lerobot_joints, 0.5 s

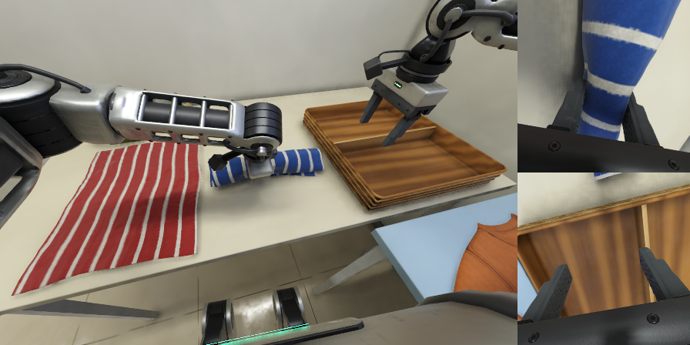R joints 129 68 -121 107 -78 87 -60, 419 -340 152, 8 1 -100, 99 9 8, 75. L joints 92 6 -99 101 -118 87 13, 443 -43 52, 48 4 -88, 87 8 48, 37. Torso joints 320. Base. Head -9 49. Camera 117 -12 391, 65 -10 -75, -15 -99 0
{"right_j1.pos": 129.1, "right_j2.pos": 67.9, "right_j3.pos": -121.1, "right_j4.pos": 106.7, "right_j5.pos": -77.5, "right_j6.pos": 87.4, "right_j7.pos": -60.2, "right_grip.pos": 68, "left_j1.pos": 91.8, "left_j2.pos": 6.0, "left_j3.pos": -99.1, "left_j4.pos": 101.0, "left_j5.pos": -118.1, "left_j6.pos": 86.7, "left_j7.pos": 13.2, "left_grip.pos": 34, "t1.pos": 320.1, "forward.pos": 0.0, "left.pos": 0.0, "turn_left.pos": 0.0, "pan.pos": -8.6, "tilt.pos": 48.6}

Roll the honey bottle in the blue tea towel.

{"right_j1.pos": 129.2, "right_j2.pos": 67.9, "right_j3.pos": -121.1, "right_j4.pos": 106.7, "right_j5.pos": -77.5, "right_j6.pos": 87.5, "right_j7.pos": -60.2, "right_grip.pos": 68, "left_j1.pos": 92.3, "left_j2.pos": 2.5, "left_j3.pos": -107.1, "left_j4.pos": 106.7, "left_j5.pos": -134.2, "left_j6.pos": 91.0, "left_j7.pos": 25.8, "left_grip.pos": 25, "t1.pos": 320.0, "forward.pos": 0.2, "left.pos": 0.0, "turn_left.pos": 0.0, "pan.pos": -8.7, "tilt.pos": 48.6}
